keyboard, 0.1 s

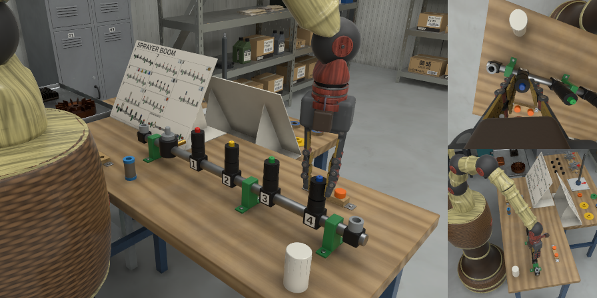R 192 416 713, 0 100 0, -91 0 41, 32. Base. Camera 558, 0 43 90, 100 0 0

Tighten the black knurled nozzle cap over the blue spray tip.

> d1 e11 x32
